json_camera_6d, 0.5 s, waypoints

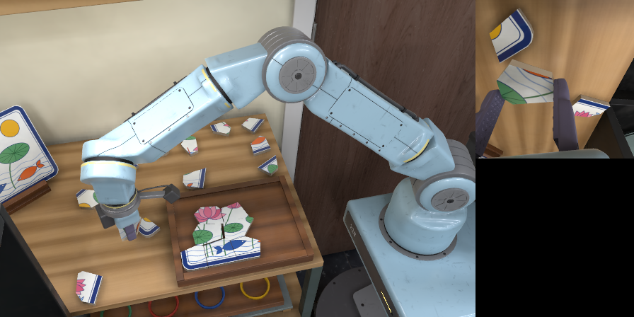R -207 142 873, 0 69 72, 50 63 -60, 54. Base. Camera 1648, -1 -69 -73
{"arm": {"position": [-0.207, 0.142, 0.873], "rotation": [0.867, -0.363, 0.343, 0.499, 0.627, -0.598], "gripper": 0.054}, "base": [0.000, 0.000, 0.000]}

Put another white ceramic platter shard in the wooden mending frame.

{"arm": {"position": [-0.044, 0.136, 0.876], "rotation": [1.000, 0.010, -0.021, -0.021, 0.728, -0.685], "gripper": 0.049}, "base": [0.000, 0.000, 0.000]}
